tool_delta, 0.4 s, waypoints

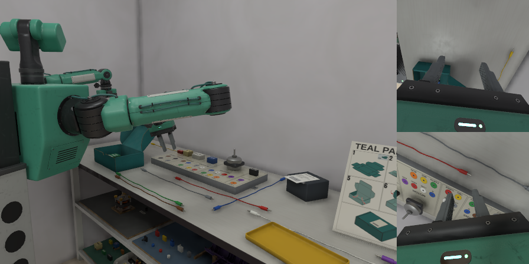R -128 323 1265, 31 95 4, -93 29 22, 36. L -548 210 1764, 6 100 7, 72 -9 69, 68. Base. Camera 1254, 0 19 98, 100 -1 0

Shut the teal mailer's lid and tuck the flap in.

R530383529522491483499 L500500500500500500500 B500500500
